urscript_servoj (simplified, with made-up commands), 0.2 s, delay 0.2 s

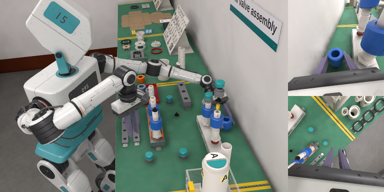R joints 119 27 -93 93 -64 98 -90, 434 -99 263, 0 0 -100, -39 -92 0, 21. L joints 68 39 -74 31 137 -52 -80, 729 332 33, 60 -59 -54, -70 -72 0, 55. Torso joints 288. Base. Camera 873 -781 994, -40 72 -57, 90 43 -8
right: servoj([2.0738, 0.4717, -1.6308, 1.6186, -1.1156, 1.7152, -1.5700])
right: rq_move(214)
left: servoj([1.1941, 0.6775, -1.2847, 0.5479, 2.3950, -0.9068, -1.4015])
left: rq_move(145)
set_torso([0.288])
set_base([0.000, 0.000, 0.0000])

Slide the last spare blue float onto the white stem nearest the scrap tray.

left: servoj([1.2228, 0.9230, -1.3472, 0.8540, 2.4182, -0.8774, -1.3064])
left: rq_move(157)
set_base([0.000, 0.000, 0.0001])
